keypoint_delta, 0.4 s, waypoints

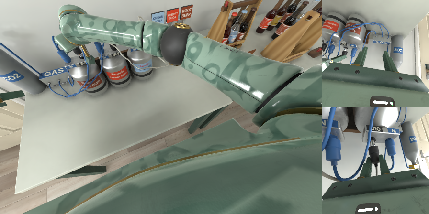R -365 317 456, -63 61 49, -61 1 -79, 22. L -487 319 206, -15 71 69, -98 0 -21, 45. Base. Camera 596, 0 89 46, 100 0 0

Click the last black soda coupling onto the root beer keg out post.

R500489497489503482515503516 L499500501 B500500500
